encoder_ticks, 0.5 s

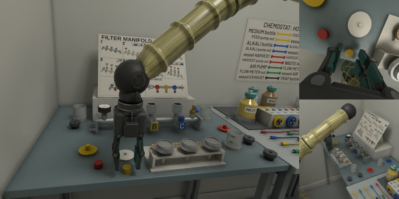R joints 116 11 50 110 106 51 -75, 619 81 43, 0 0 -100, -35 -94 0, 43. Torso joints 616. Camera 215 298 362, 79 -54 -29, -54 -84 8
3364,2175,2621,3302,3258,2630,1192,43,616

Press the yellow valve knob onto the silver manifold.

3351,2169,2611,3298,3243,2618,1200,43,617
